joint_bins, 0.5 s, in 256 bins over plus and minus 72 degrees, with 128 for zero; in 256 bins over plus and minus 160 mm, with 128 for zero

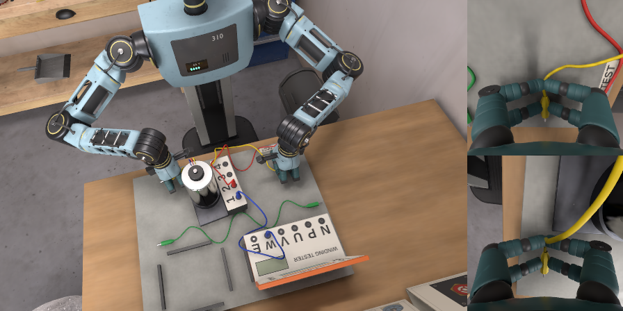R joints 50 59 -50 125 78 -101 50, 390 -212 22, -1 7 -100, 99 12 0, 0, tips 19 -5 107, 19 6 107, -19 10 107, -19 -11 107. L joints 67 34 -67 99 75 -99 56, 476 115 16, -1 -5 -100, -100 5 0, 0, tips 19 5 109, 19 -7 109, -19 -11 107, -19 11 107. Torso joints 598. Base. Camera 818 -99 848, -47 9 -88, 31 95 -7

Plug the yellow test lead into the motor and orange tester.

133 125 139 141 152 124 180 0 128 128 128 128 128 128 128 128 128 128 128 128 127 134 142 131 138 135 128 0 128 128 128 128 128 128 128 128 128 128 128 128 128 128 128 128
